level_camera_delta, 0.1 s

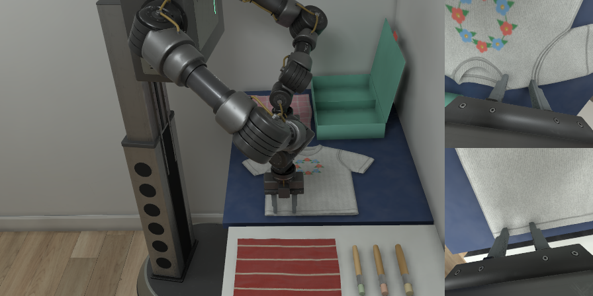R 86 1074 1194, 0 100 0, 100 0 -8, 43. L 111 1073 1495, 0 100 -1, -100 0 7, 44. Base. Camera 1093, -5 57 82, 100 9 0

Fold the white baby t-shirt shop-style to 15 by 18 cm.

R500502500500500500500 L499503501 B500500500
